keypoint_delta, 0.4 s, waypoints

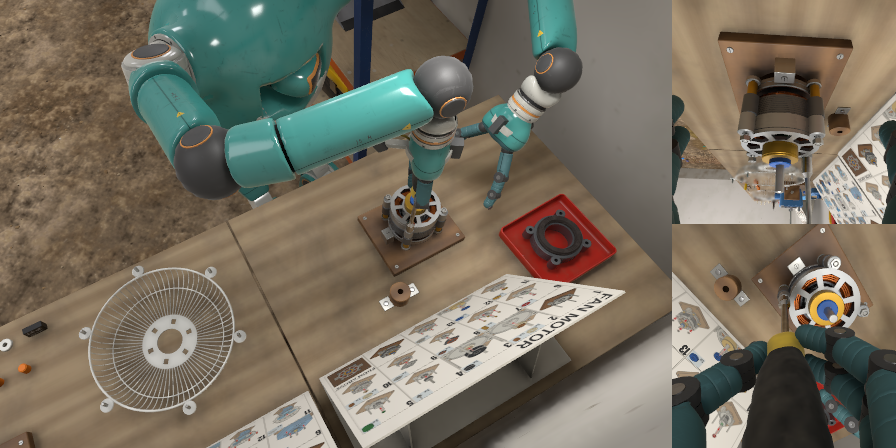R 116 686 424, 1 100 0, 10 0 100, 15, tips 0 -17 145, 12 15 146, -12 16 146. L 227 796 531, -50 82 -28, 49 -1 -87, 126, tips 0 75 146, 12 -74 147, -12 -74 147. Base. Camera 930, -2 88 47, 100 3 0

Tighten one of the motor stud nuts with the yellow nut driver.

R499499499484501524513501474t500520491i500484493m500486494 L500500500t500501500i500501500m500501500 B500500500
